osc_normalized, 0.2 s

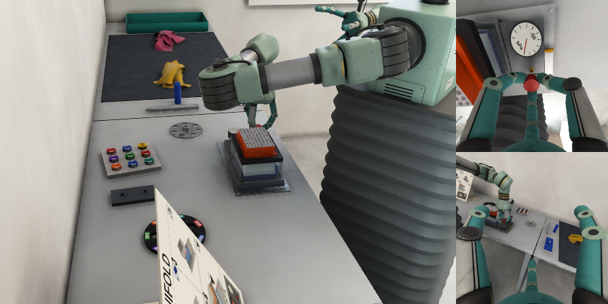R 397 -210 290, 38 92 -7, 87 -38 -30, 142, tips 0 -82 147, 71 41 147, -71 41 147. L 388 191 75, 0 1 -100, 96 -27 0, 22, tips 0 18 146, 17 -10 146, -17 -9 146. Base. Camera -301 1186 683, 54 -68 -50, -77 -64 2

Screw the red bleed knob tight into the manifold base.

[0.000, 0.000, 0.000, 0.000, 0.000, 0.000, -1.00, 0.000, 0.000, 0.000, 0.000, 0.000, 0.000, 0.000, 0.000, 0.000, 0.007, 0.010, -0.021, 0.005, -0.003, -0.007, 0.90, 0.000, 0.000, 0.000, 0.000, 0.000, 0.000, 0.000, 0.000, 0.000, 0.000, 0.000, 0.000]
